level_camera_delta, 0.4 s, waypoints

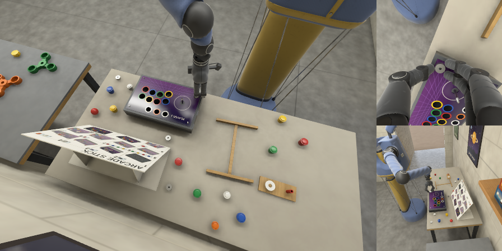R 42 679 481, 0 100 1, 6 1 -100, 22, tips 0 -22 176, 15 22 178, -15 22 177. Base. Camera 765, -1 92 40, 100 1 0

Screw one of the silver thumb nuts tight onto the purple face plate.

R498500499500411500505t500498500i500502500m500501500 B500500500
